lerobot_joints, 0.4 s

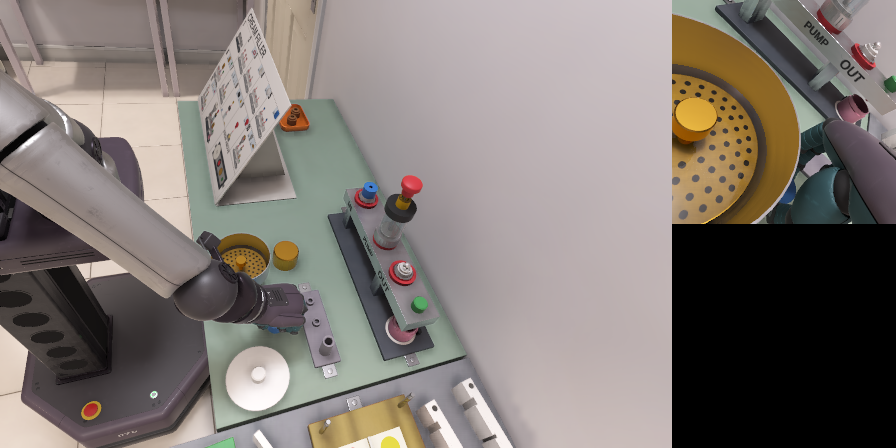R joints 95 35 44 114 23 26 -88, 367 -296 832, 0 0 -100, 99 16 0, 23, tips 15 27 124, 24 64 125, 6 66 125, -10 40 61, -21 40 55. Torso joints 585. Base. Camera 258 -582 1476, 34 56 -75, 93 -31 19
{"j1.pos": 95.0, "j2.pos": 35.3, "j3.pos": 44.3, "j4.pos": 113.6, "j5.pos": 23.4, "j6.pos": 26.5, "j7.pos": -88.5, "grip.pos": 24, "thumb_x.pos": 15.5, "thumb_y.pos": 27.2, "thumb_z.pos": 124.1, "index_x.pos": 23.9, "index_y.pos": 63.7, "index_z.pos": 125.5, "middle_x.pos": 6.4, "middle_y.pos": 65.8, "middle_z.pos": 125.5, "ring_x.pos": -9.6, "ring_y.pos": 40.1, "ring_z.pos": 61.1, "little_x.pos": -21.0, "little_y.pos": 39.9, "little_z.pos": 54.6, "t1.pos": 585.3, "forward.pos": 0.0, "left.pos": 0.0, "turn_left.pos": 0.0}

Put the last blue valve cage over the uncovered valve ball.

{"j1.pos": 82.3, "j2.pos": 32.0, "j3.pos": 40.5, "j4.pos": 100.1, "j5.pos": 19.9, "j6.pos": 37.2, "j7.pos": -75.8, "grip.pos": 8, "thumb_x.pos": 16.1, "thumb_y.pos": 39.0, "thumb_z.pos": 121.4, "index_x.pos": 23.1, "index_y.pos": 59.1, "index_z.pos": 123.9, "middle_x.pos": 5.8, "middle_y.pos": 59.7, "middle_z.pos": 123.0, "ring_x.pos": -9.6, "ring_y.pos": 40.2, "ring_z.pos": 58.4, "little_x.pos": -21.1, "little_y.pos": 40.9, "little_z.pos": 52.3, "t1.pos": 585.3, "forward.pos": 0.0, "left.pos": -0.2, "turn_left.pos": 0.0}
